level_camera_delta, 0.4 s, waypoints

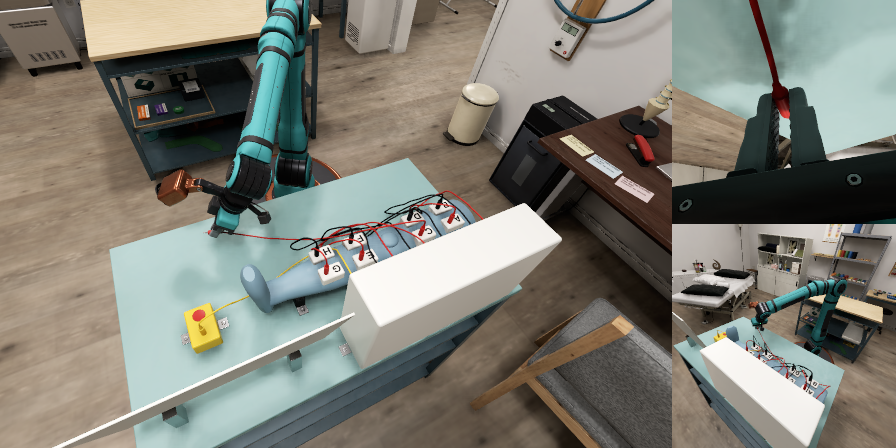R -267 760 555, -50 87 -3, 6 0 -100, 10. Base. Camera 1651, 5 79 61, 100 -7 0

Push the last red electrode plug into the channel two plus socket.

R651444515500442499490 B500500500
